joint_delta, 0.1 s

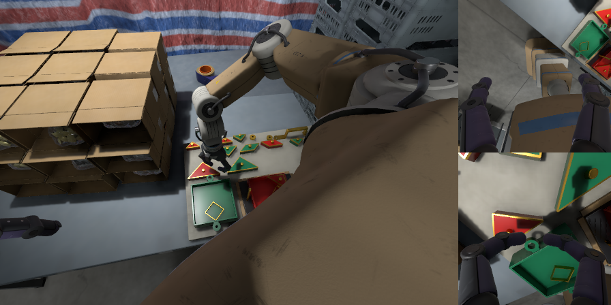R joints 77 37 -115 98 -58 -15 -44, 335 -279 82, 0 0 -100, -97 -23 0, 22, tips 0 -19 130, 0 19 130. L joints 134 18 -84 120 -84 45 -72, 254 128 481, 0 0 -100, 0 -100 0, 126, tips 0 75 146, 0 -74 147. Torso joints 601. Base. Head -48 56. Camera 64 -54 708, 37 -42 -83, -74 -67 0

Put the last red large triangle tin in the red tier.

R504414485385516550334499t500500500i500501500 L500500501501500501502500 B500500500
